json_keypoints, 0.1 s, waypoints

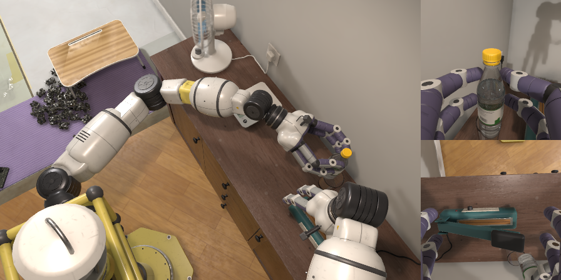R 749 -216 251, 0 0 -100, -2 100 0, 202, tips 29 -117 235, 29 116 235, -29 116 235, -29 -116 235. L 951 -67 253, 45 -87 -18, -89 -46 0, 29, tips 30 28 233, 29 -27 233, -29 -38 234, -29 39 234. Camera 402 -184 1280, 17 36 -92, 88 -48 -2
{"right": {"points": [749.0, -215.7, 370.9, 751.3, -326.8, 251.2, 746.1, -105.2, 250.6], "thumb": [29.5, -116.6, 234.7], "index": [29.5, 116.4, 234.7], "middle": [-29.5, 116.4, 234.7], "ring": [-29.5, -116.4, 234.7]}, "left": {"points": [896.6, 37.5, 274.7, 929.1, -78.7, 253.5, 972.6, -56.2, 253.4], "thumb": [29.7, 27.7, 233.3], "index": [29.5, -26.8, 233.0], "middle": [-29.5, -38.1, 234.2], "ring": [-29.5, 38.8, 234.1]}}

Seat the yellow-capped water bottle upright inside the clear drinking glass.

{"right": {"points": [748.3, -215.5, 371.3, 750.9, -326.3, 251.2, 745.6, -104.7, 251.3]}, "left": {"points": [915.4, 11.5, 271.1, 956.2, -100.8, 250.7, 986.2, -84.8, 250.8], "thumb": [29.6, 16.9, 229.2], "index": [29.5, -10.1, 227.3], "middle": [-29.5, -20.1, 229.2], "ring": [-29.5, 20.7, 228.6]}}
